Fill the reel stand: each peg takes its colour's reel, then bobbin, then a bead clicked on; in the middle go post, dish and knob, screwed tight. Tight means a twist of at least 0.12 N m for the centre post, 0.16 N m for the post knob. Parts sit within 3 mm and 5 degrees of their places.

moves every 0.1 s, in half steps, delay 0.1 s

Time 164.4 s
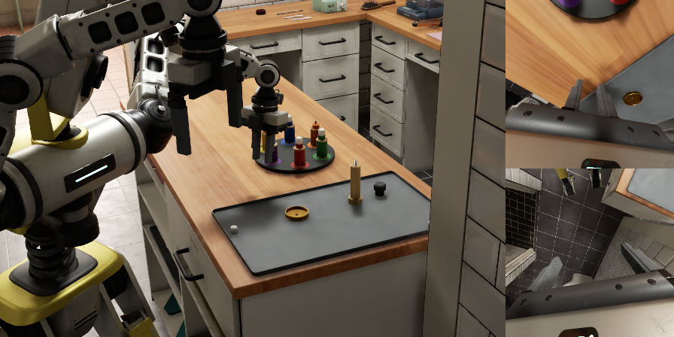C526 R479610505500600500560500580110e412578499 L496695661489598486578500437027e437609668

L466516397484524513500
L466516397486522514500
L468516398487522517500
L467516400487524517500
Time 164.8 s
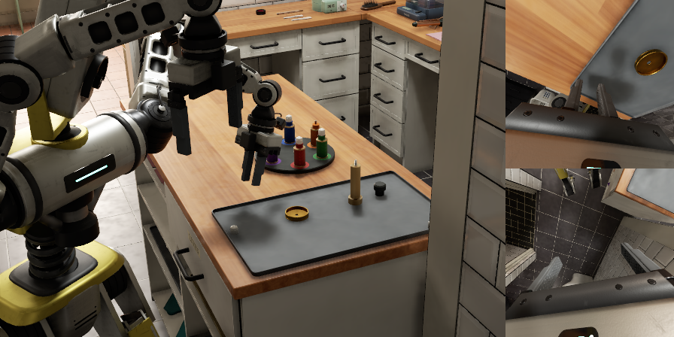C526 R479610505500600500560500580110e412578500 L488698639475595479565500424027e442610669

L466518402488524515500
L469520407488522515500
L476524427491516512500
L484524451495510509500
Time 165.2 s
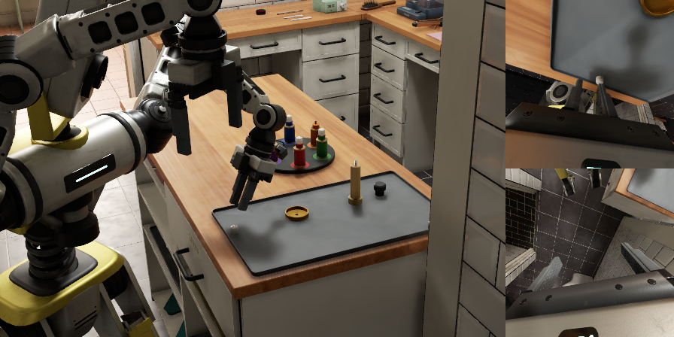C526 R479610505500600500560500580110e412578499 L481702617460589477550500413027e456616670

L492514476497506503500
L496504492
L500500500500500500500
hold
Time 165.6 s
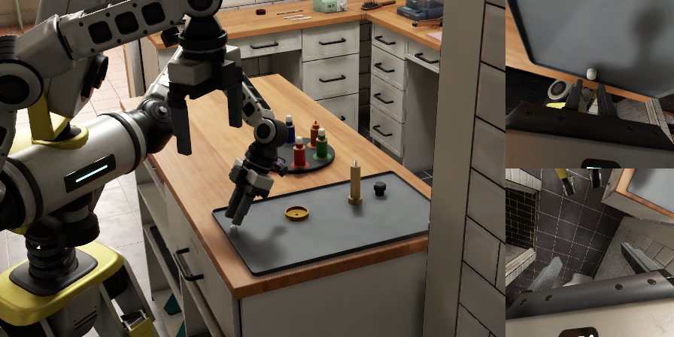C526 R479610505500600500560500580110e412578499 L478706610456587477545500411027e463620669

L500502500
L500514500
L500528500
L502530501
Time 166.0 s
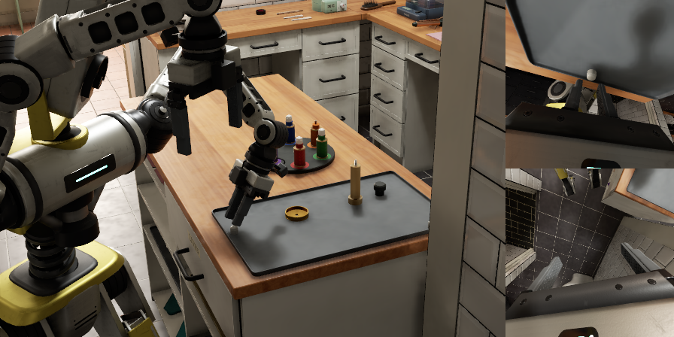C526 R479610505500600500560500580110e412578499 L478707610456587477545500411027e463620669

L500524500
hold
L500504500
hold
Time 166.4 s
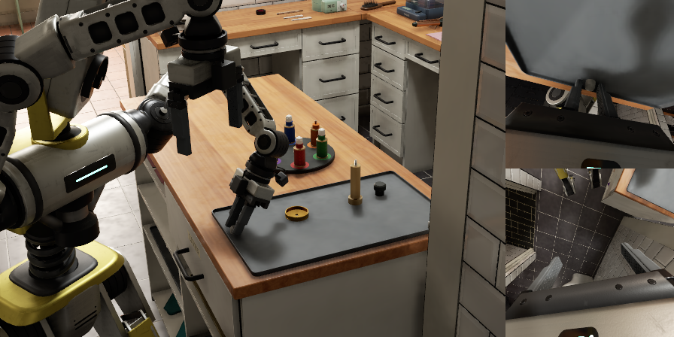C526 R479610505500600500560500580110e412578499 L478712610455587477545500411027e466622669

L500500500500500500473
hold
hold
hold
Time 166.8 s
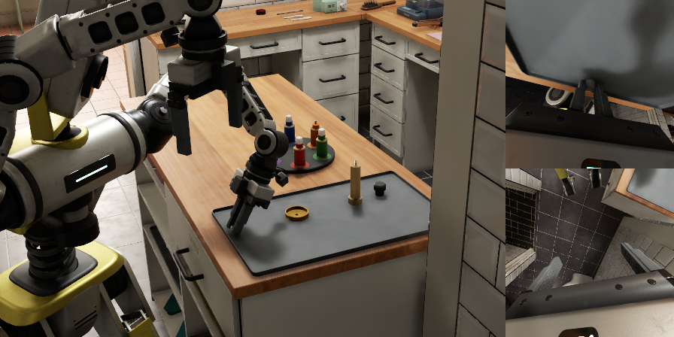C526 R479610505500600500560500580110e412578499 L478712610456587477545500411016e466622669

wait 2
L506494524500488500500
L514486548500478500500
L517482564500470500500
L518480571500466500500
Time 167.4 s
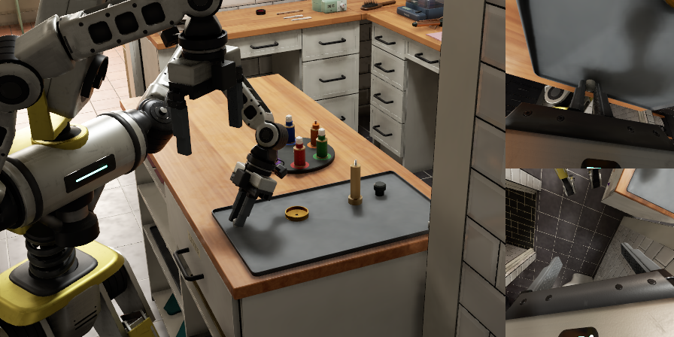C526 R479610505500600500560500580110e412578499 L480710617458587472555500417016e461619669

L521478576500466500500
L520478578500466500500
L521480576500464500500
L521480576502464501500
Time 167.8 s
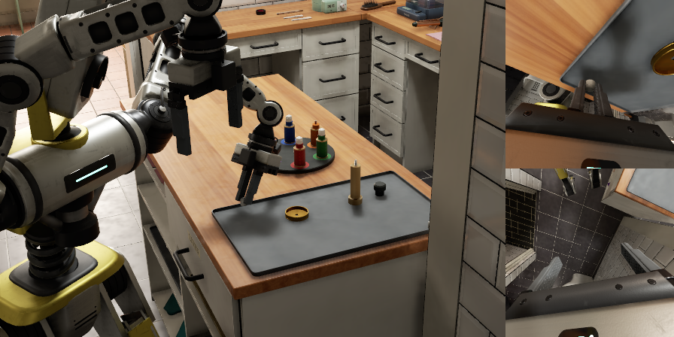C526 R479610505500600500560500580110e412578499 L485705634468587462576500434016e449614670

L522480577502466501500
L522480577500466500500
L522480579500464500500e485498499
L522480579500464500500e492498499
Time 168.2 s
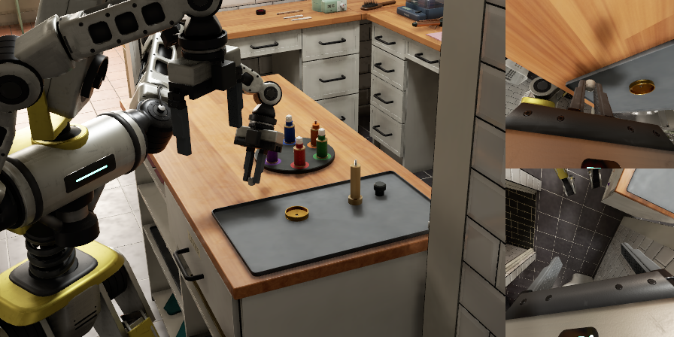C526 R479610505500600500560500580110e412578499 L490701651479587455590500457016e442613670

L522478577500466500500
L522478577500466500500
L522480579502464501500
L522480579502464501500
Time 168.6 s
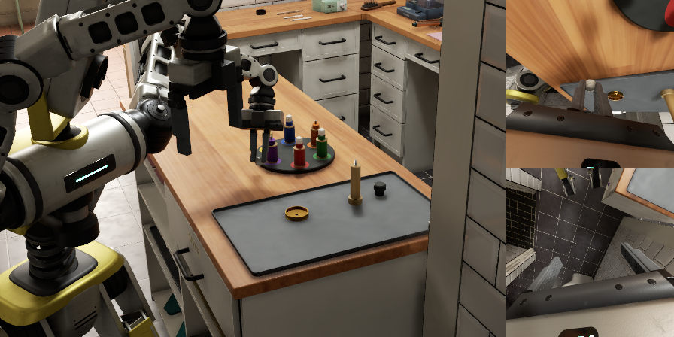C526 R479610505500600500560500580110e412578499 L495696669492587451599500483016e441614670

L522480579500466500500e498534512
L522480579500466500500e496546516
L522482579500464500500e506542513
L522482577500466500500e518538509
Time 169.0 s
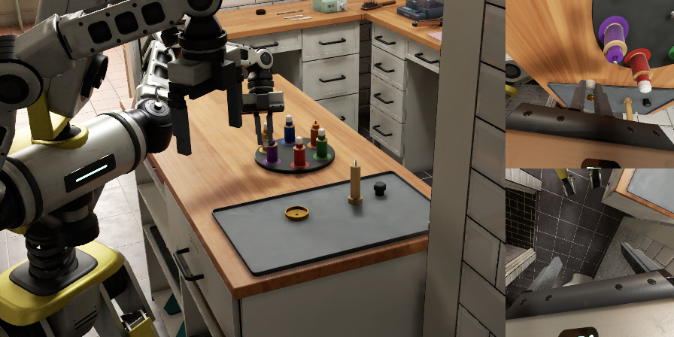C526 R479610505500600500560500580110e412578499 L500691686505586450599500510016e441621673

L517484562500472500500e521532508
L514488544502480501500e514522503
L506494524503490499500
hold
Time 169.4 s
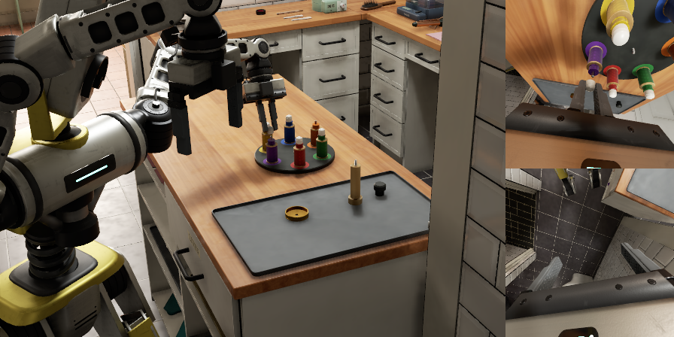C526 R479610505500600500560500580110e412578499 L503688698514587452596500529016e445628674

hold
hold
L499500502
L499502504
L499504504
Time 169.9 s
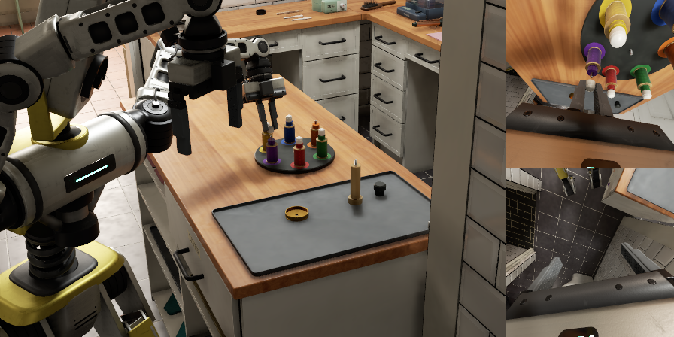C526 R479610505500600500560500580110e412578499 L503688699515587452596500529016e445628675

L499508502
L500510500
L500510500
L500510500
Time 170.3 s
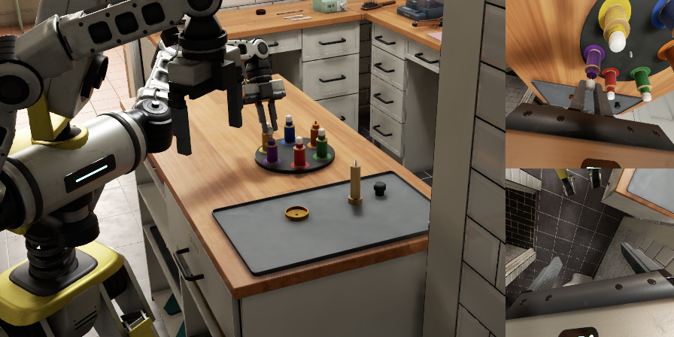C526 R479610505500600500560500580110e412578499 L503690699515587452596500529016e445629675

L500512500
L500510500
L500500500
hold
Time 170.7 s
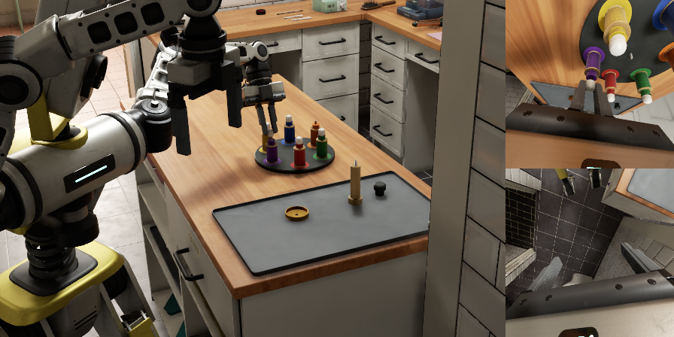C526 R479610505500600500560500580110e412578499 L503691699516586452596499529016e445630675

hold
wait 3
L500502500
L499506502
L501510503
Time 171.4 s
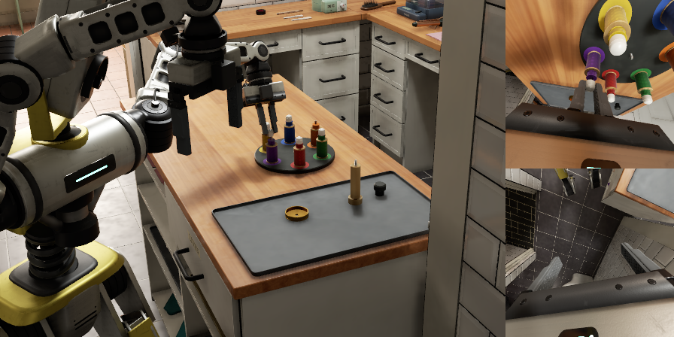C526 R479610505500600500560500580110e412578499 L503691699515587452596500529016e445630675

L501514503
L501502503500500500500
hold
L500502500
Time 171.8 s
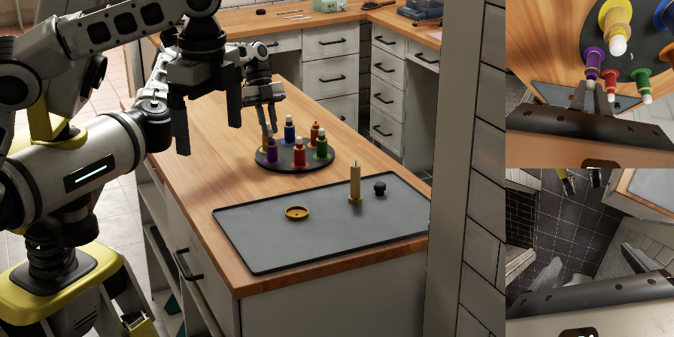C526 R479610505500600500560500580110e412578499 L503691699515586452596499529016e445630675

hold
hold
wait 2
L501504498501500503500
hold
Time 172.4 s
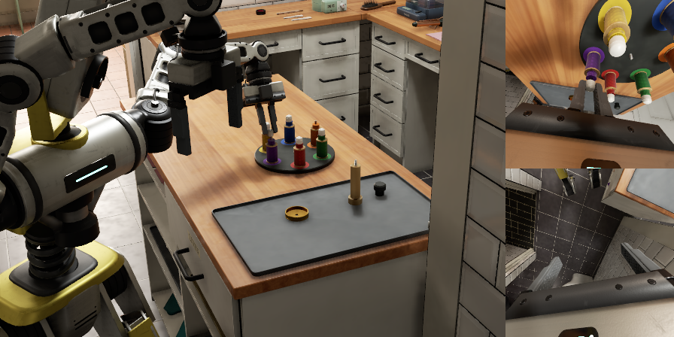C526 R479610505500600500560500580110e412578499 L503691700515586452596499529016e445630675

L501506498
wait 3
L503506499
L501506496
L499506497
hold
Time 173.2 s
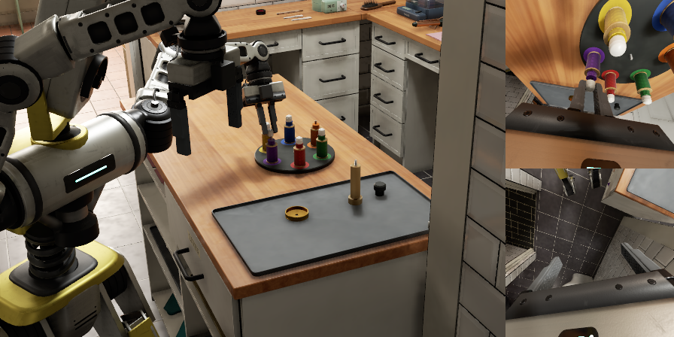C526 R479610505500600500560500580110e412578499 L503691699515587453596500530016e445630675

hold
L500508500
L499506502
hold
L501508503
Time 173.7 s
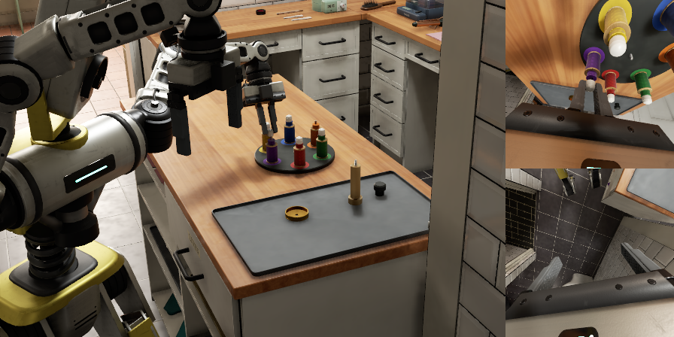C526 R479610505500600500560500580110e412578499 L503691699515586452596500529016e445630675

L503506503
L504506501
L504508501
L504508500
L504506500
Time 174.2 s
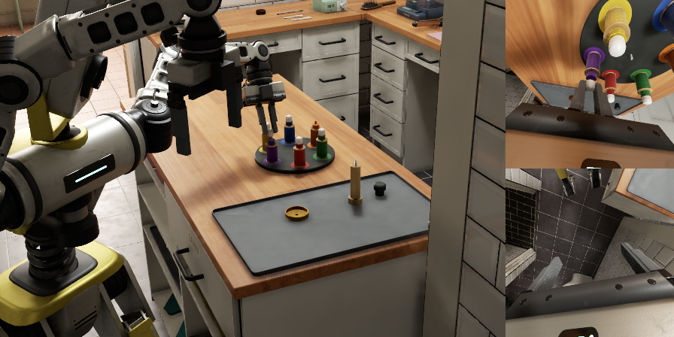C526 R479610505500600500560500580110e412578499 L503691700515586452596500529016e446631675

L505506498
L504506495
L502508494
L500506496
L498506495
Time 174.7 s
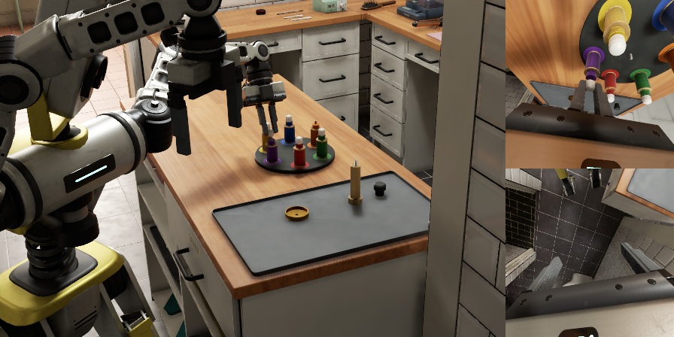C526 R479610505500600500560500580110e412578500 L503691699515587453596500530016e445630675

L497508497
L496506500
hold
L495508502
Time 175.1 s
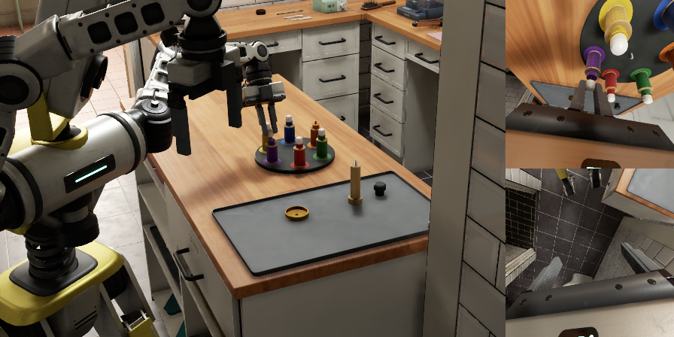C526 R479610505500600500560500580110e412578499 L503691699515587452596499529016e444630675

L493506506
L495506507
L499506508
L502508507
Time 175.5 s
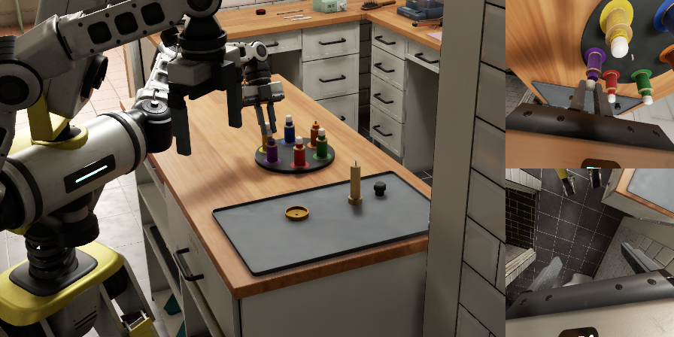C526 R479610505500600500560500580110e412578499 L502691700515586452596500529016e445631675

L505506504
hold
L502506501
L500508500
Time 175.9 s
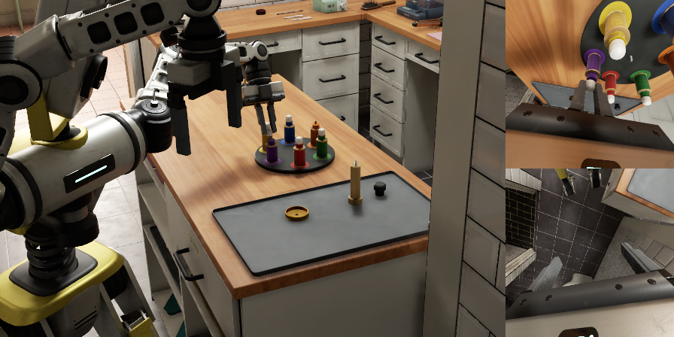C526 R479610505500600500560500580110e412578499 L502691700514586452596500529016e446631675

L500508500500502500500
hold
hold
L504506500
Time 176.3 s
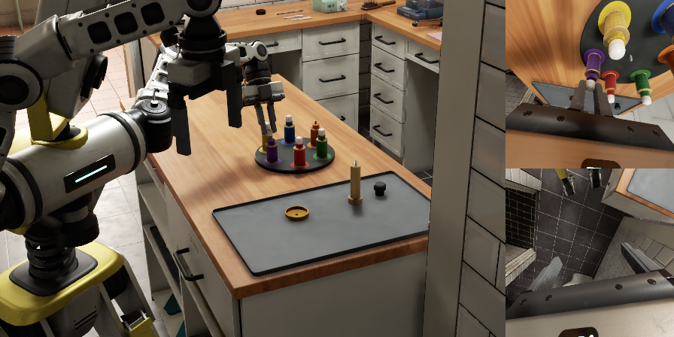C526 R479610505500600500560500580110e412578499 L502691700515586452596500529016e446631675

L507506498
L510508497
L512508496
L513506494
